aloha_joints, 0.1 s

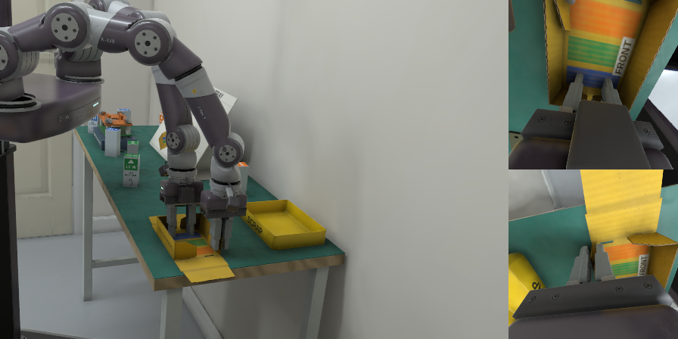R joints -3 64 19 65 -1 33 -117, 537 -163 829, -1 -1 -100, -86 -51 1, 13. L joints -36 58 27 70 9 18 -31, 433 -96 815, 7 -11 -99, -86 -51 0, 35. Torso joints 782. Base. Camera 669 -1253 1367, -6 95 -31, 99 10 10
[-0.629, 1.018, 0.464, 1.226, 0.158, 0.319, -0.549, 0.38, -0.058, 1.112, 0.327, 1.135, -0.012, 0.574, -2.036, 0.14, 0.782, 0.000, 0.000, 0.000]

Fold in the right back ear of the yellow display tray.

[-0.629, 1.033, 0.466, 1.216, 0.159, 0.307, -0.552, 0.38, -0.057, 1.114, 0.326, 1.132, -0.011, 0.577, -2.037, 0.46, 0.781, 0.000, 0.000, 0.000]
